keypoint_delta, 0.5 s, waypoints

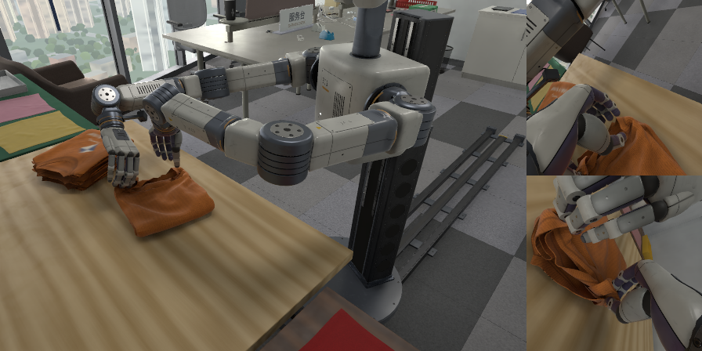R -366 533 784, -17 90 -39, 75 -15 -65, 2, tips 17 44 121, 22 61 125, 4 60 125, -13 55 122, -28 56 109. L -242 509 859, 1 100 -4, 34 -4 -94, 29, tips 15 -25 125, 21 -69 125, 4 -69 125, -13 -69 122, -28 -71 109. Base. Camera 1387, 0 55 84, 100 0 0

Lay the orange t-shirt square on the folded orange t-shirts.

R500500500503499498497501503t501518491i499484494m500492497r500500500l500500500 L505504519484494470487502491t500505500i500494500m500496500r500496500l500496500
